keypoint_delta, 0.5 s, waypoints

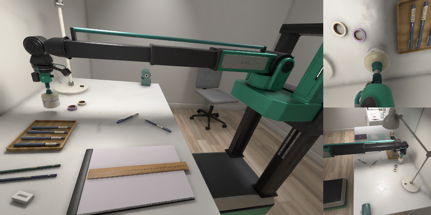R -456 301 600, 0 100 0, 21 0 -98, 0. Camera 1146, 6 45 89, 99 -13 0

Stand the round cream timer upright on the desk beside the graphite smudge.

R655499602499500500499500500
